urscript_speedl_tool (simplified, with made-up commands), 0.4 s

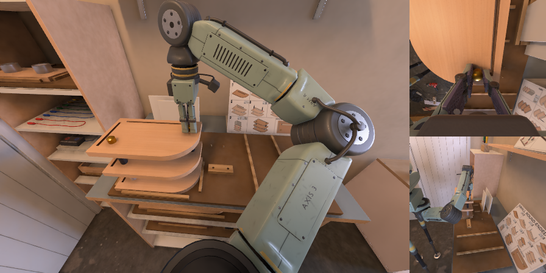R -47 248 355, 0 100 0, 9 0 100, 20. Base. Head 5 40. Camera 490, 0 64 77, 100 0 0

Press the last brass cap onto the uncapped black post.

speedl(in_tool([0.001, -0.001, -0.020, -0.02, 0.00, 0.00]), a=5)
rq_move(166)
set_base([0.000, 0.000, 0.000])
set_head([0.00, 0.00])
